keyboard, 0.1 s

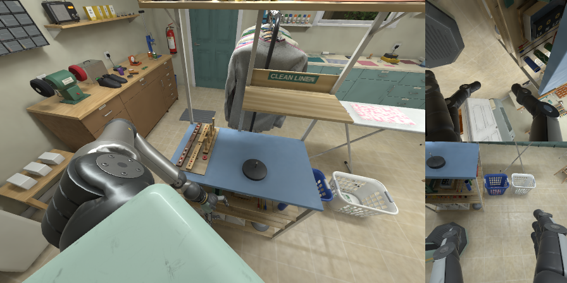R 598 433 -273, 22 73 64, 97 -11 -21, 126, tips 0 -75 145, 23 74 147, 0 74 147, -23 74 147. L 48 781 257, 61 79 -10, 64 -41 65, 55, tips 0 37 145, 23 -103 129, 0 -36 147, -23 -103 129. Base. Head 42 46. Camera 1614, 0 72 70, 100 0 0

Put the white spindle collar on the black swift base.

L> a24 f13 w1 k1 q4
